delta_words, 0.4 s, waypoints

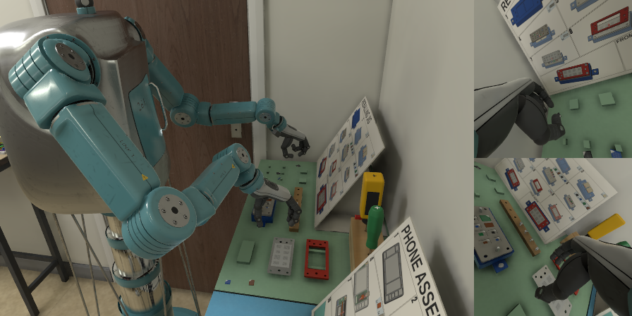R 69 553 726, 0 100 0, 99 0 12, 64, tips 15 7 124, 21 86 125, 4 86 125. L 183 574 1127, 2 100 0, -94 2 -33, 9, tips 17 -30 107, 18 -64 108, 7 -43 74. Base. Camera 624, -3 45 89, 100 6 0

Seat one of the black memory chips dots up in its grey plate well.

R right 0 tipaway 0t500499500i500500500m500499500 L right 16 down 22 away 30 ccw 5 open 1t500501499i500500500m500500500 B500499500
